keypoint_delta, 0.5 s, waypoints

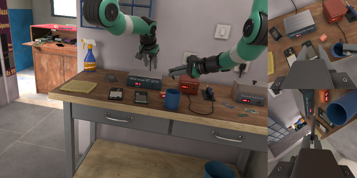R 197 266 916, -69 42 60, -13 73 -67, 10. L 104 254 969, 20 78 59, 91 8 -42, 36. Base. Camera 447, 3 37 93, 100 -8 0

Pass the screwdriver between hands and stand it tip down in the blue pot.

R507488492504508498494481507 L500500500 B500500500
